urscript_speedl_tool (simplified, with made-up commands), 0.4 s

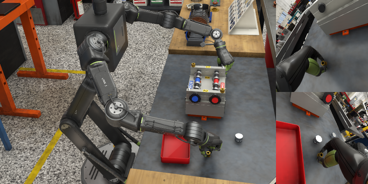R 220 1009 976, 5 100 -1, 74 -3 67, 6, tips 18 33 124, 15 63 125, 6 45 63, -10 43 56, -22 42 51. L 412 1008 1591, 1 100 0, -38 0 93, 10, tips 16 -29 124, 15 -65 126, 6 -45 63, -11 -43 56, -22 -42 51. Base. Camera 1026, -4 57 82, 100 7 0

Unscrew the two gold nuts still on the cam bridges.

right: speedl(in_tool([0.000, 0.000, 0.000, 0.00, 0.00, 0.00]), a=5)
right: rq_move(227)
right: set_thumb([-0.004, -0.008, 0.001])
right: set_index([0.000, 0.002, 0.001])
right: set_middle([0.000, 0.000, 0.007])
right: set_ring([0.000, -0.004, 0.006])
right: set_little([-0.002, 0.000, 0.005])
left: speedl(in_tool([0.000, 0.000, 0.000, 0.00, 0.00, 0.00]), a=5)
left: rq_move(224)
left: set_thumb([0.000, 0.000, 0.000])
left: set_index([0.000, -0.003, 0.000])
left: set_middle([0.000, 0.003, 0.021])
left: set_ring([0.001, 0.007, 0.018])
left: set_little([0.000, 0.003, 0.014])
set_base([0.000, 0.000, 0.000])
